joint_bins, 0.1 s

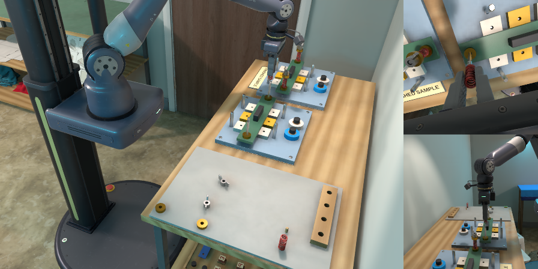R joints -41 51 63 0 67 42, 482 370 940, 0 0 -100, -1 -100 0, 16. Torso joints 516. Base. Camera 697 -754 1531, -31 72 -62, 92 40 1

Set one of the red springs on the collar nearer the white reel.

128 129 127 128 128 128 0 128 128 128 128
